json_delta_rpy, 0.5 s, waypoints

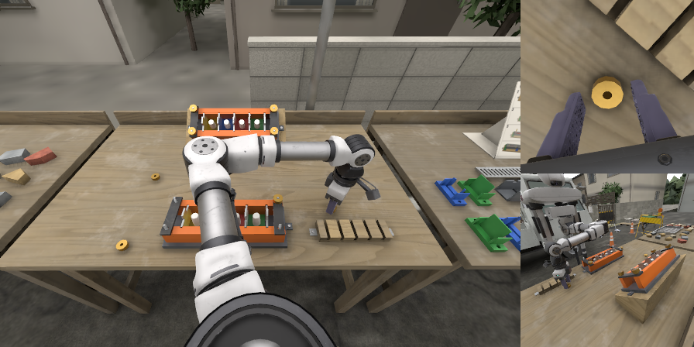R 649 -239 29, 0 0 -100, -79 62 0, 45. Base. Head 0 45. Camera 251 0 573, 71 0 -71, 0 -100 0

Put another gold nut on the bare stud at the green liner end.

{"arm": {"position": {"x": 0.1, "y": 0.5, "z": -15.2}, "grip": 0.22}, "base": {"forward": 0.0, "left": 0.1, "turn_left": 0.0}}
